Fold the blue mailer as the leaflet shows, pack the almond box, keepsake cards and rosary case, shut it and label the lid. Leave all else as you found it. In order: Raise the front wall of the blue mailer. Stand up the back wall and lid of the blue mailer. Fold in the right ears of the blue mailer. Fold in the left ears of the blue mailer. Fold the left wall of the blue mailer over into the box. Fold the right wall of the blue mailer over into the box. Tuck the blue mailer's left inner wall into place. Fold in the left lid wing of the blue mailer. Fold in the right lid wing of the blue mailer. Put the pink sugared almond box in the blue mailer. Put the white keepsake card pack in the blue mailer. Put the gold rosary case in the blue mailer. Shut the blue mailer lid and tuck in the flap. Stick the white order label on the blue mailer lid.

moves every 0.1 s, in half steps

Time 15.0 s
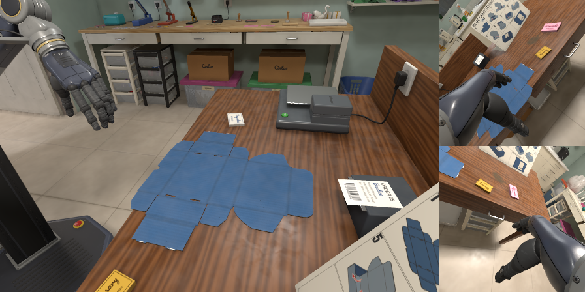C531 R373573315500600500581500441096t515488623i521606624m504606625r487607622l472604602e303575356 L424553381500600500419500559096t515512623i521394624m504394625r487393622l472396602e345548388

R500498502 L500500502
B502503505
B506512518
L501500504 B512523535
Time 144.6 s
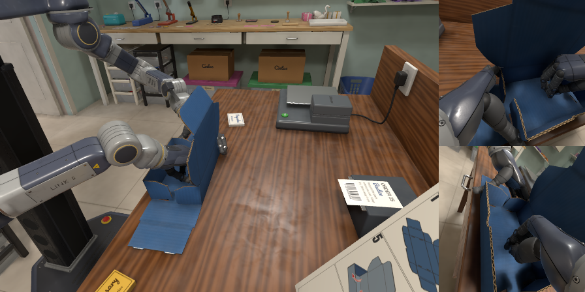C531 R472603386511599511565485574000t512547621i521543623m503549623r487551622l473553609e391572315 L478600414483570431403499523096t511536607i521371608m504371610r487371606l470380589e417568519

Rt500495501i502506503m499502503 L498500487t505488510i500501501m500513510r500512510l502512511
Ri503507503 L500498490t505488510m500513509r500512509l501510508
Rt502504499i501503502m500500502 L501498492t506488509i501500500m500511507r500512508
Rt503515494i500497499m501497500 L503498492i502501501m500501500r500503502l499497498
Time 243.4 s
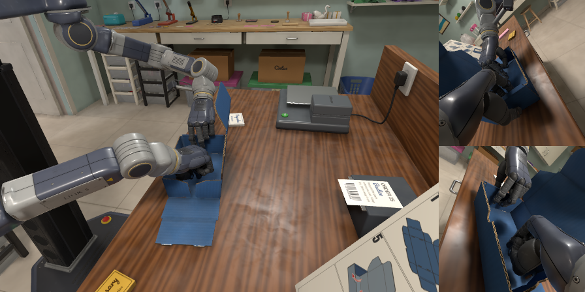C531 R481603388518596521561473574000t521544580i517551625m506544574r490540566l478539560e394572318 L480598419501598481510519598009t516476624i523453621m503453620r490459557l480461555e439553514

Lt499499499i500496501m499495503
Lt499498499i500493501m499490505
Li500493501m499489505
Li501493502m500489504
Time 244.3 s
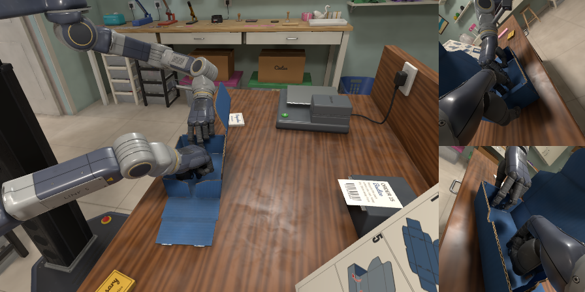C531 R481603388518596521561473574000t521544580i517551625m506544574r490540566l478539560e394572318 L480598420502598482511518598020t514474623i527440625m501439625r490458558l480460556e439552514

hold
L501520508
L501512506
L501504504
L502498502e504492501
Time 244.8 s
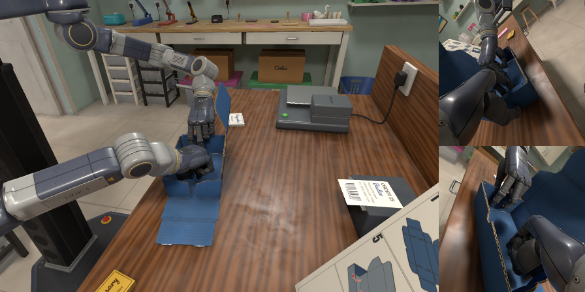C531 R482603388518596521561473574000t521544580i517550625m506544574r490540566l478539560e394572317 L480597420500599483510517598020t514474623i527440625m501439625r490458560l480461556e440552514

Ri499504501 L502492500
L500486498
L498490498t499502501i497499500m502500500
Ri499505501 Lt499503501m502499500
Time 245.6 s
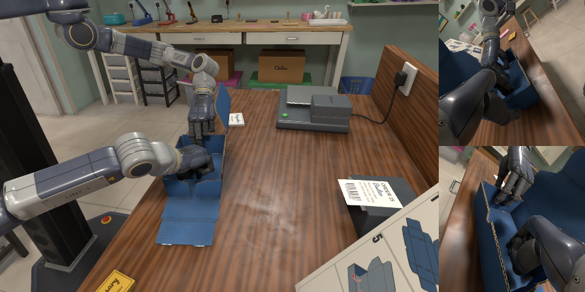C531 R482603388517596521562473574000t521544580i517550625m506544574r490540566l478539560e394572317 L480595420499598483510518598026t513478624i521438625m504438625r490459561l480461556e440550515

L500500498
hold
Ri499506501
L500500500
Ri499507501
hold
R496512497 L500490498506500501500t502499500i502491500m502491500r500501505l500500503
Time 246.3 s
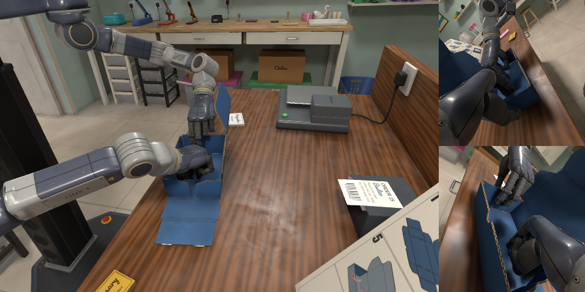C531 R482603388517596520562474574000t521544580i517551625m506544574r490540566l478539560e394572317 L480595420498599483509517598026t513479624i522438625m504438625r490459561l480461556e440550515

R495476495 L500472498514500501500
R491440492 L500454500521500498500m502493500l500500502
R484418489i500499500e513464474 L497444504523500496500l500500501e534430494
R480424478i501497499 L493454503516500499500e526444490
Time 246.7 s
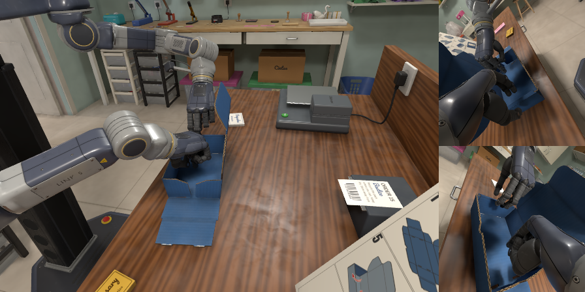C531 R480590385516597519562476575000t521544580i517551625m506544574r490540566l478539560e396568314 L481585421500600498510502600034t515478624i523429625m506429625r490460566l479461559e446538514

R478436466i501497499 L496480501508500499500
R478452451 L498498500
R476464439i500499500
R474474430i500499500 L498500500
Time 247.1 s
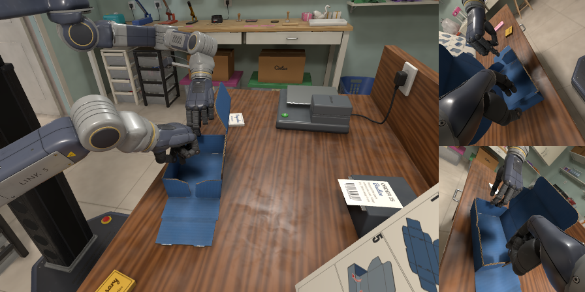C531 R474580374516597519562476575000t521544580i517549625m506544574r490540566l478539560e390564308 L481583421500600500510500600034t515478624i523429625m506429625r490460566l479461559e448535513

R471480424
R476486441e467492482
R488494474
hold
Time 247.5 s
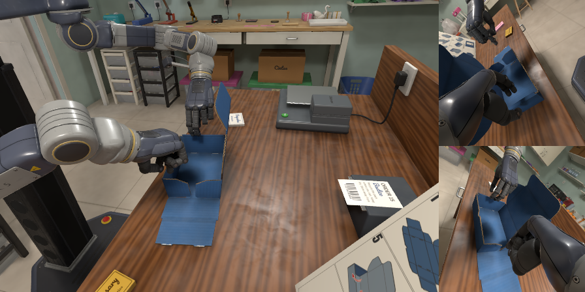C531 R470578364516597519562475575000t521544580i518548625m506544574r490540566l478539560e383563305 L480583421500600500510500600034t515478624i523429625m506429625r490460566l479461559e448535513

hold
hold
R498498500
hold
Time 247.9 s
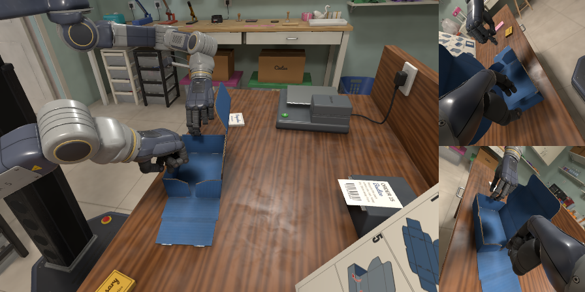C531 R471578364515597519562476575000t521544580i518548625m506544574r490540566l478539560e383563305 L481583421500600500510500600034t515478624i523429625m506429625r490460566l479461559e448535513

L496498501
hold
hold
hold
R505504458510500492500 L494492509496486499500t500495500i500505500m500505500
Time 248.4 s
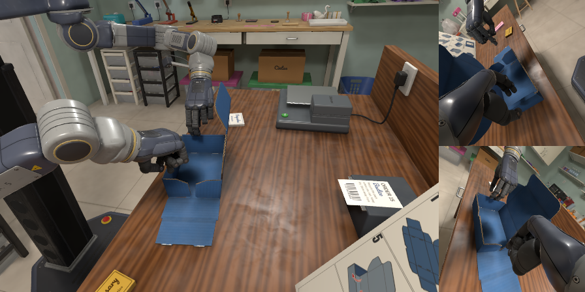C531 R471578364515597519562476575000t521544580i518548625m506544574r490540566l478539560e383563305 L480583421500600500510500600034t515478624i523429625m506429625r490460566l479461559e448535513

R511510417519500485500 L491484517490472498500
R511512406524500482500 L488482520490466498500t500495500i500505500m500505500
R511514415521498483500 L489482518490466498500t500496500i500505500m500506500e461494538
R513518429519492487500 L491484517490468498500t500496500i500505500m500505500e464494532
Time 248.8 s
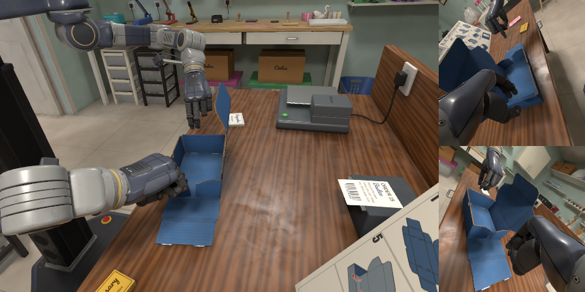C531 R473580345527590534557457570000t521544580i518548625m506544574r490540566l478539560e375570309 L478579425502600493486507599021t515472624i523436625m506435626r490460566l479461559e439535522

R510520443516484491500 L492486513492470499500t500496500i500505500m500506500e469494527
R509522461511478494500 L494490499492474499500t500496500i500505500m500506500e483494513
R507524473509474496500 L497496481494478499500t500496500i500505500m500506500e502494500
R506526481507470495500 L503506458496486499500t500496500i500505500m500506500e528496481
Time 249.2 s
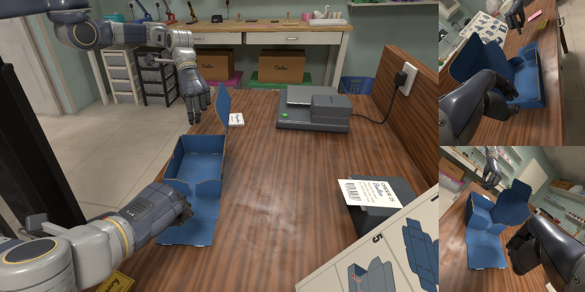C531 R475585336526584547543446573000t521544580i518548625m506544574r490540566l478539560e381569309 L478578424505599488466513593009t516467624i524442626m506443626r490460566l479461559e436534525

R505528485507468495500 L509512437498492500500t499496500i500505500m500506500e550500460
R507526485507468497500 L513522429t499496500i500506500e556506449
R507526485507468497500 L510530433t500495500e550512448
R504524489507470497500 L508536453t500495500e532522459
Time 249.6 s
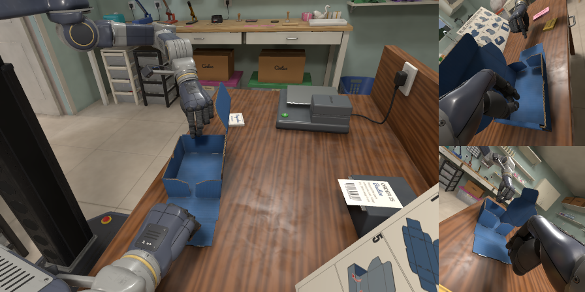C531 R477591333516581557522441578000t521544580i518548625m506544574r490540566l478539560e396562309 L480582409505599488462513592000t515462624i524448626m506449626r490460566l479461559e447534515

R504522491504474499500 L507542471t500495500e517524473
R503514494502480498500 L507546481t501492497i499505498m499505497r500500499e510524479
L506552487t502483493i498509496m499509495r500500497l500500498e505528485
R498500500 L505554493t501488495i498507497m499507496l501500497e500530488
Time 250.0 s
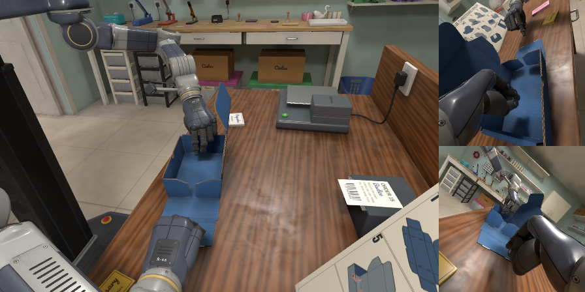C531 R478594331508579561510438578000t521544580i518548625m506544574r490540566l478539560e410554314 L482593404505599488462513592000t515457624i524451625m506451625r490460565l479461559e449540509

L503550496t500497499i499502499m500502499r500500497
L501544496t500498500i499501500m500501500r500500497l500500498
L500538498498500500500r500500497l500500498
L500528502t501497499r500499498l500499498
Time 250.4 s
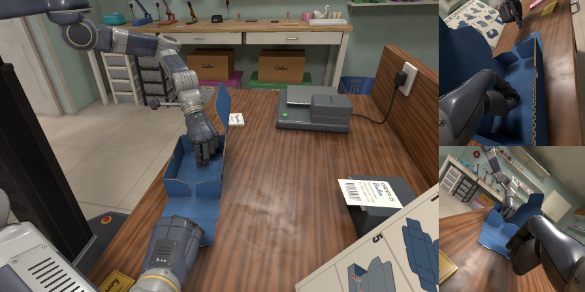C531 R477594331508579561510438578000t521544580i518548625m506544574r490540566l478539560e410554314 L483602403505599486462515592000t515458624i524449626m506450625r490460561l479461555e448545508

L499528504t501490496i498506497m500505497l500499499
Lt502482491i497511495m499510494r500498499
Lt504474486i496516492m499514491r499499498l500499499
Li496515493l500499498
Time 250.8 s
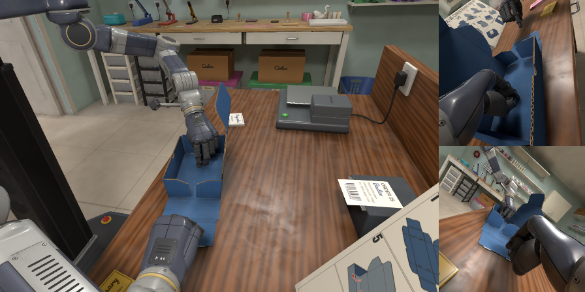C531 R477594331508579561510439578000t521544580i518548625m506544574r490540566l478539560e410553314 L483602403505599486462515591000t514454622i522450625m505452624r490459559l479459554e448546508

Lr500499498
Lt505476488r500499498l500499498
R502500498
Lm500512493r500499499
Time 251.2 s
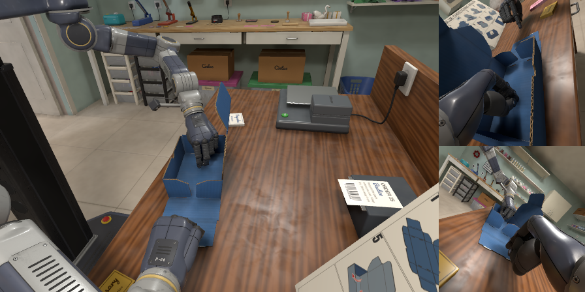C531 R477594331508579561510439578000t521544580i518548625m506544574r490540566l478539560e411553314 L483602403505599486463515591000t514454622i521450625m505452624r490458557l478458551e448546508

Lr500499499
hold
hold
R500516500
R500528502 L502526500
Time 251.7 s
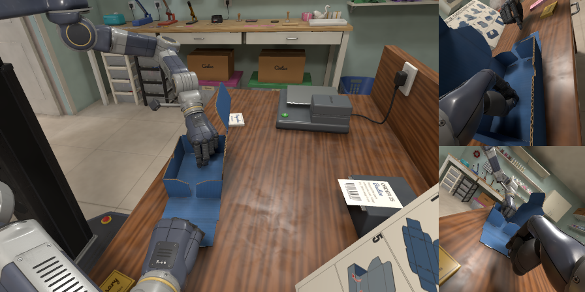C531 R477596331508579561510439578000t521544580i518548625m506544574r490540566l478539560e412553315 L483602403505599486463515591000t514454622i521450625m506452624r490457556l478458551e448546508

R502520502
hold
hold
hold
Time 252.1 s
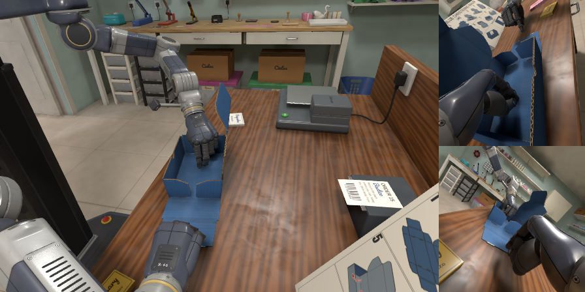C531 R477598332508579561510439578000t521544580i518548625m506544574r490540566l478539560e414553316 L483602403505599486463515591000t514454622i521450625m506452624r490457556l478458551e448546508

R502512500
R502514502
hold
hold
hold
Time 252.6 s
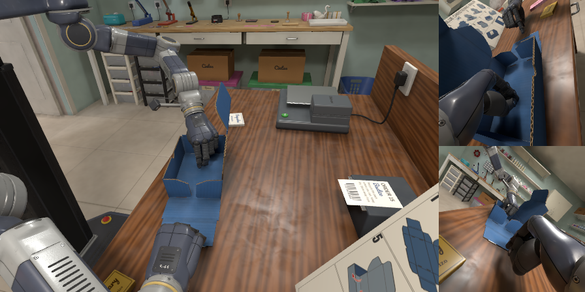C531 R477600332508579561510439578000t521544580i518548625m506544574r490540566l478539560e415552317 L483602403505599486463515591000t514454622i521450625m506452624r490457556l478458551e448546508

R498502498 L500526502
R494502499 L498526502 B501498503
R490500498500502500500 L496526499504502501500 B503496506
R484500497500504500500 L494526499504504501500 B504493509
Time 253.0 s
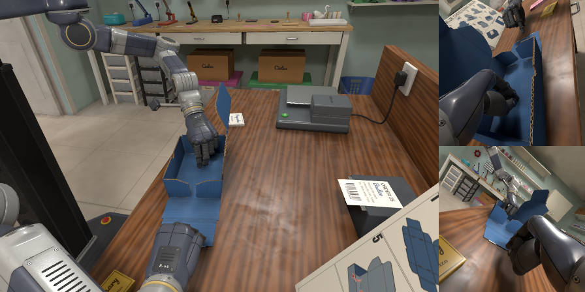C531 R477599332508579561510439579000t521544580i518548625m506544574r490540566l478539560e412555315 L483602403505599486463515591000t514454622i521450625m506452624r490457556l478458551e448546508

R478502496500504500500 L492526501504504501500 B505492511
R476502498500506500500 L490526498504506501500 B506490514
R474502499502506500500 L488526498502506500500 B507489516
R470502499502506500500 L486526499502506500500 B508488517
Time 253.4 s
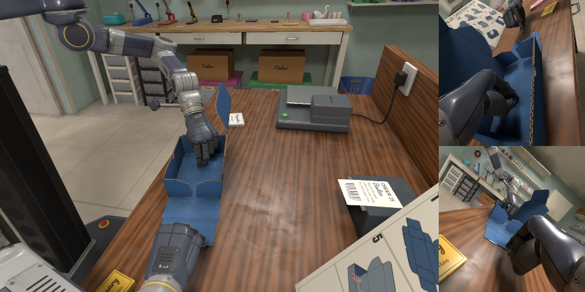C531 R477600332508579561510439578000t521544580i518548625m506544574r490540566l478539560e407562308 L483602403506599485462516591000t514454622i521450625m506452624r490457556l478458551e445546507

R470500497500508500500e444526484 L486526499504508501500 B508488517
R470500497500508500500e448522487 L488526498504508501500 B508488517
R470500499502506500500e452522493 L488526498504506501500 B508488517
R472502499500506500500 L488526500502506500500 B507489516
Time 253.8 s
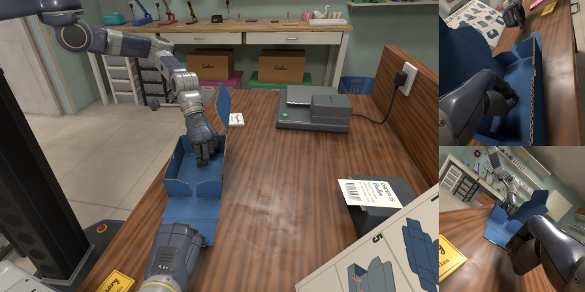C531 R477600332508579561510439578000t521544580i518548625m506544574r490540566l478539560e403568302 L483602403506599486462515591000t514454622i521450625m506452624r490457556l478458551e443546506

R476502498500506500500 L490526498502506500500 B506490514
R478500498500504500500 L492526501504504501500e503502496 B506491512
R484500499500504500500 L492526501504504501500e505500495 B505493510
R490502498 L496526499 B503495507
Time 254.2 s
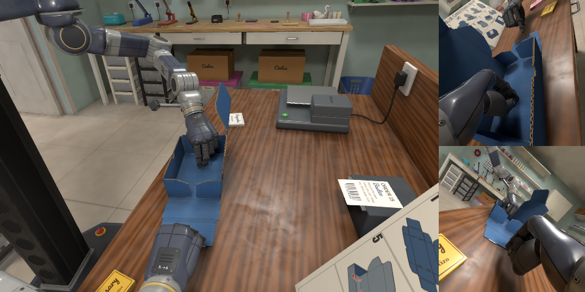C531 R477600332508579561510439578000t521544580i518548625m506544574r490540566l478539560e402571299 L483602403506599486462515591000t514454622i521450625m506452624r490457556l478458551e441545505

R494500501 L498526502502502500500 B502497504
hold
hold
R503494496 L502508498500500500500
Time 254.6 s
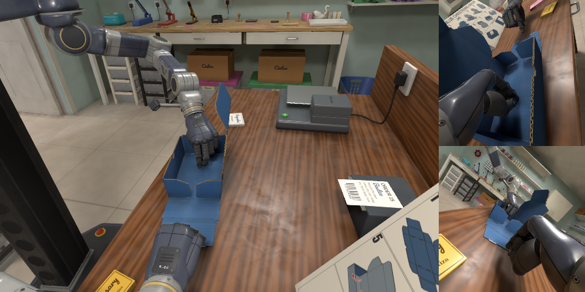C531 R477599332508579561509439579000t521544580i518548625m506544574r490540566l478539560e402572299 L483602403506599486463515591000t514454622i521450625m506452624r490457556l478458551e441545505

R505488493 L502514498502498500500
R503492494502498500500 L501520496
L498526500504498501500
L498528500
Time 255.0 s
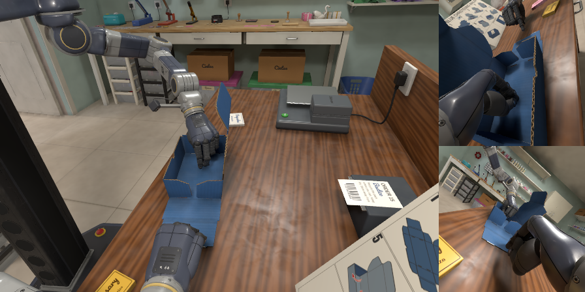C531 R478598331508579561509438578000t521544580i518548625m506544574r490540566l478539560e403571298 L483602402506599486461515591000t514454622i521450625m506452624r490457556l478458551e441545504

hold
hold
hold
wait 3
R501516504
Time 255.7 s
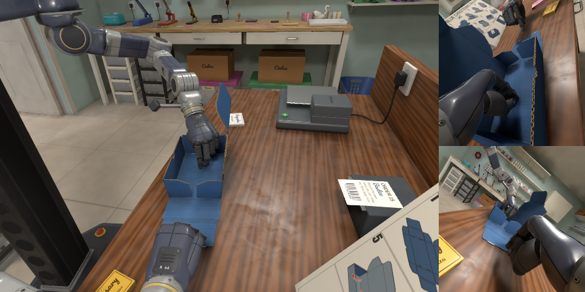C531 R478598331507579561509438578000t521544580i518548625m506544574r490540566l478539560e403571298 L483602402506599486461515591000t514454622i521450625m506452624r490457556l478458551e441545504

R503530509
R503534507
R501530504
R501518508
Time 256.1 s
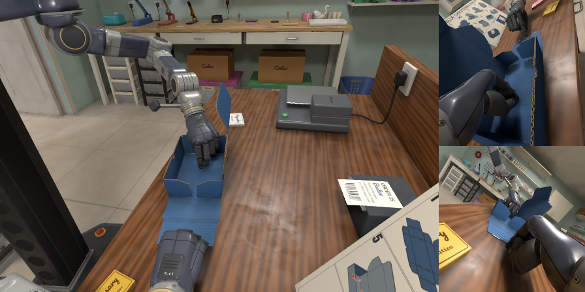C531 R478604332508578562509438578000t521544580i517548625m506544574r490540566l478539560e404573300 L483602402506599486461515591000t514454622i521450625m506452624r490457556l478458551e441545504

R501508514
R500508520
R502508521
R501510514i499503501
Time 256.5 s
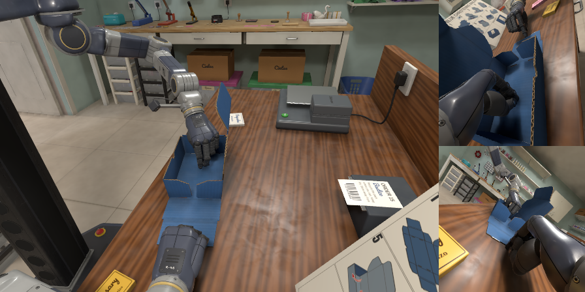C531 R478604335508578562509438578000t521544580i518543623m506544574r490540566l478539560e404574301 L483602402506599486461515591000t514454622i521450625m506452624r490457556l478458551e441545504

R500512510500500502500
hold
Ri498507502
Ri498508503
R499502508i498507503 L499528496
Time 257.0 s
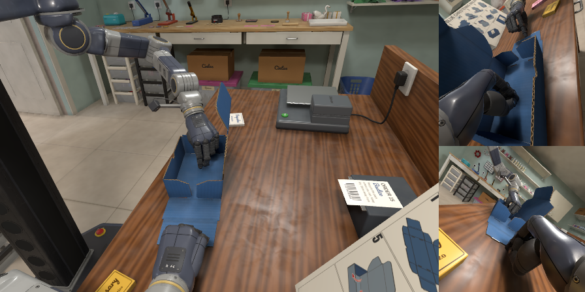C531 R478604335508579561509438578000t521544580i518543623m506544574r490540566l478539560e404574301 L483602402506599486461515591000t514454622i521450625m506452624r490457556l478458551e441545504

R499494508i498510503 L498528489
R501486506e495496493 L496528487
R501480506i497513505 L496528487
R501478508500500500500i497514505 L496528489
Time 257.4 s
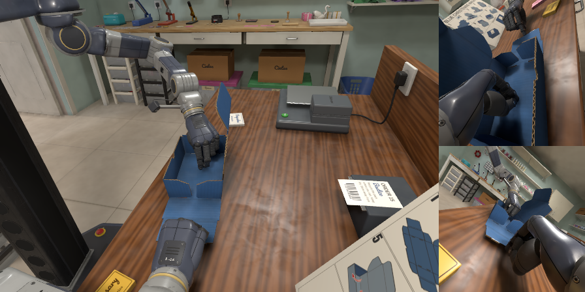C531 R478600336507579561509439578000t521544580i518542622m506544574r490540566l478539560e403573300 L484602401506599487461515591000t514454622i521451625m506452624r490457556l478458551e442545503

R501478508i497515505
R500478512
R501480514i497516504
R503480519
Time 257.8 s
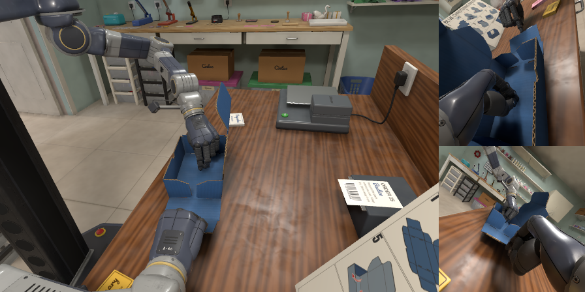C531 R478595337508579561510439579000t521544580i517546624m506544574r490540566l478539560e402573299 L484602400506599486461515591000t514454622i521451625m506452624r490457556l478458551e442546502

R502478521i497515504
R502474525i498511502
R501470527
R503472529
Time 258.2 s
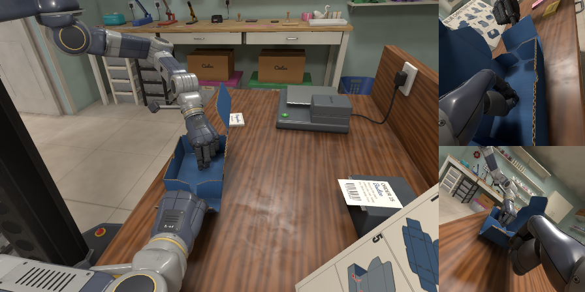C531 R479589342508579561509439578000t521544580i516554626m506544574r490540566l478539560e402573300 L484602400506599486461515591000t514454622i521451625m506452624r490457556l478458551e442546502

R503478529
R500488520i499505501
Ri499504501
hold
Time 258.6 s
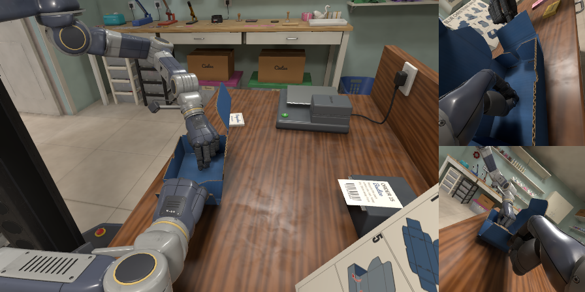C531 R479587346507579561509439578000t521544580i516556627m506544574r490540566l478539560e402574300 L484602400506599486461515591000t514454622i521451625m506452624r490457556l478458551e442546502

Ri500499500
Ri500497499
R502500502i500496499e501494496
R503496515i500497499e503496496 L496528501
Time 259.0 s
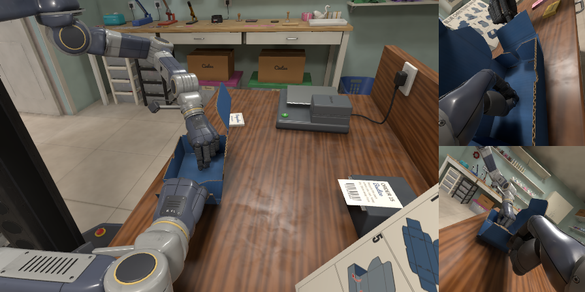C531 R479587346507579561509438578000t521544580i517552626m506544574r490540566l478539560e402573300 L484602400506599486461515591000t514454622i521451625m506452624r490457556l478458551e442546502

R503492527i500497499 L495528503
R504492533i500501500
R504494533i499503501 L495528503
R503498531i499504501
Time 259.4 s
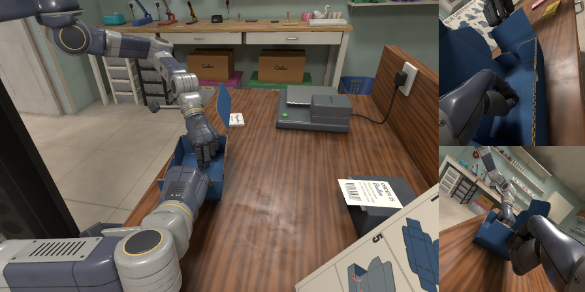C531 R480585353508579561509438578000t521544580i517550625m506544574r490540566l478539560e403574301 L484602400506599486461516591000t514454622i521450625m506452624r490457556l478458551e442546503

R502504525504500501500
R500522510510498500500i500499500
R500532500513500498500i499503501m500499500
R500526500i499503501
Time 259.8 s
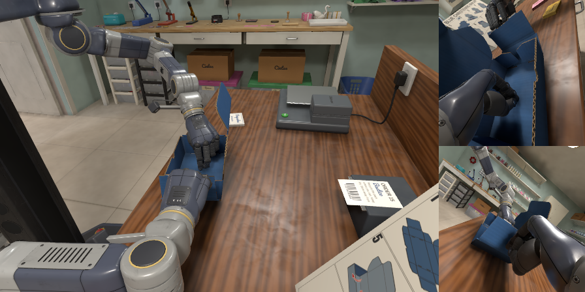C531 R480588355509574567509433574000t521544580i517548625m506544574r490540566l478539560e403576304 L484602400506599486461516591000t514454622i521451625m506452624r490457556l478458551e442546503

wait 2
Ri500499500
Rt500500501i500499500
Rt500501509i499511503m500501504
Rt497489532i500526504m499508527
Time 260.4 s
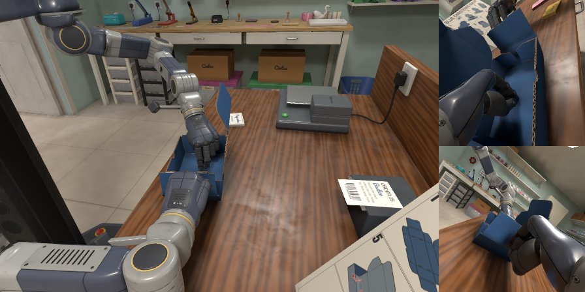C531 R480589355508574566509433574000t521545583i517551626m506543575r490540566l478539560e403577304 L484602400506599486461516591000t514454622i521450625m506452624r490457556l478458551e442546503

Rt495463542i501546501m498533546
Rt495447530i506545498m500555542l501500500
Rt497456510i505530496m501548521
Rt499479499i505514497m501527504
